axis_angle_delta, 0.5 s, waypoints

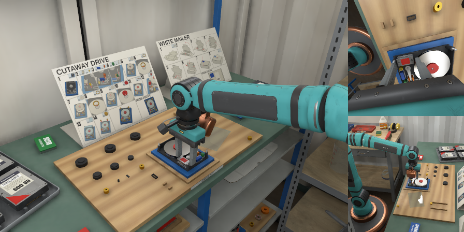R 563 -71 61, 0 2 -100, 98 -18 0, 50. Base. Camera 170 556 647, 50 -71 -51, -81 -58 1

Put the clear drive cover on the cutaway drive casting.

position: 0.3 -4.3 2.8; rotation: 0.00 0.02 1.00 3.4; gripper: 4.4
base: 0.0 0.0 0.0
